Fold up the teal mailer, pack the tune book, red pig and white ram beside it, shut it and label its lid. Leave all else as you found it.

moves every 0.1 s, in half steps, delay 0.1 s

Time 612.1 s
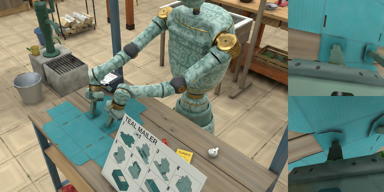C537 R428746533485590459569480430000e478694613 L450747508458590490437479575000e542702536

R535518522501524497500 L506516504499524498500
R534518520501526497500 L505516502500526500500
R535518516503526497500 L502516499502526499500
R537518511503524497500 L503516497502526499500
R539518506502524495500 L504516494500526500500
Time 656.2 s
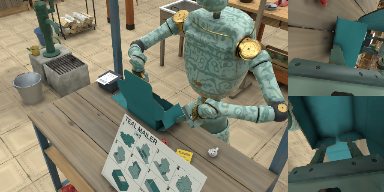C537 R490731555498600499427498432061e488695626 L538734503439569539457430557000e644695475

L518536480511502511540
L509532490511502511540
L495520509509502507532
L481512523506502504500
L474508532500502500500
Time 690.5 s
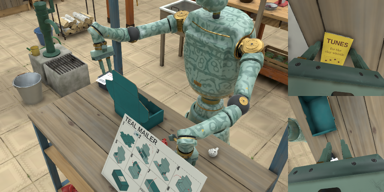C537 R451693552519595474419500441027e481670620 L539749438498600505594500533088e599686476

L500500500
L501498502500500500497
hold
L500498500500500500497
hold
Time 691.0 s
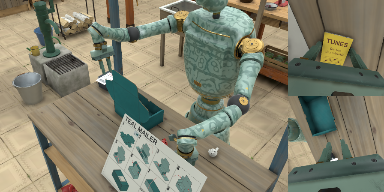C537 R451693552519595474419500441027e481670620 L539749438498600505594500533079e599686476

L501498502500500500497
hold
L502500499500500500497
hold
L500500500500500500497
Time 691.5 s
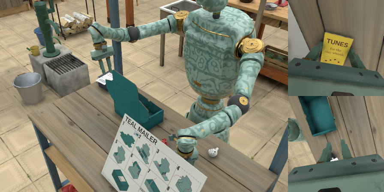C537 R451693552519595474419500441027e481670620 L539749438498600505594500533075e599686476

hold
L501500502500500500497
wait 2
L500462500
L500426500
L500410500
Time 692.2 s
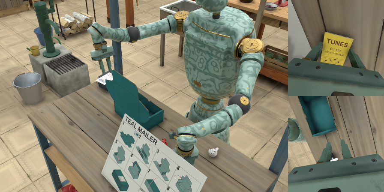C537 R451693552519595474419500441027e481670620 L538741438498600505594500533074e600684474

L502414504
L500418515500492500500e518464482
L498426531499480503500
L493454552495466504500
L490482571495454504500
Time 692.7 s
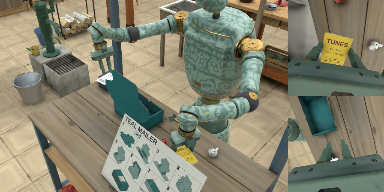C537 R451693552519595474419500441027e481670620 L538722445496600502588503547074e607677470

L490496582496450506500
L491500584496450506500
L491502584499448507500
L488500583499448507500
L484500582499450507500
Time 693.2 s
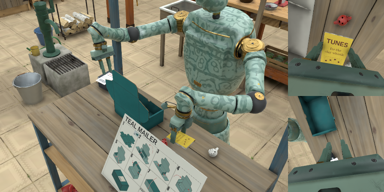C537 R451693552519595474419500441027e481670620 L535722467491599494556511582074e611677468

L477500585499450509500
L467498587501450508500
L458498588503450507500
L446498585505454507500
L436498582504456505500
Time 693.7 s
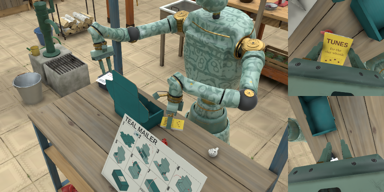C537 R451693552519595474419500441027e481670620 L524722490487599489512512599074e599675472

L431496580506458504500
L430496576506462504500
L429498575506462504500e421496556
L429496575506462504500e424498563
L430498576506462504500
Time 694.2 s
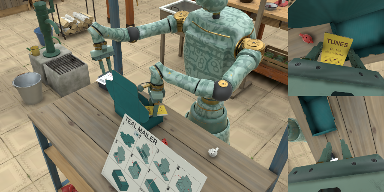C537 R451693552519595474419500441027e481670620 L504721512489599489473507596074e576672487

L428498577506462504500
L427496575506462504500
L428498573504462505500
L435510568504466505500
L444526560504470505500
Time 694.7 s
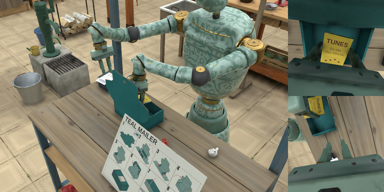C537 R451693553519595474419500441027e481670620 L485722532490599490441502581074e558669512

L467552535503482503500
L489572511
L499580498
L501578497
L502564499
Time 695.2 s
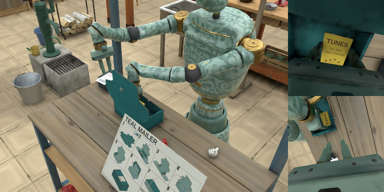C537 R451693552519595474419500441027e481670620 L480741537490599491435500576074e555677524

L502548499
L502526499
hold
hold
L500500500500500500509
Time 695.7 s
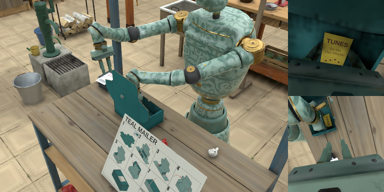C537 R451693552519595474419500441027e481670620 L480747536490599491435500576074e556680527

hold
L501492502
L503458501
L502422499
L501406497
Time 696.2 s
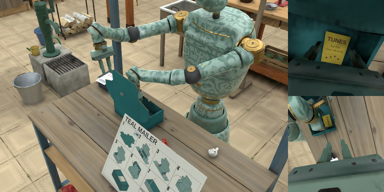C537 R451693552519595474419500441027e481670620 L480739536490599491435500576083e556677523

L505410496500498500500e499452470
L525430477500496500500
L547454452500492500500
L564478435501488502500
L574494427501486502500
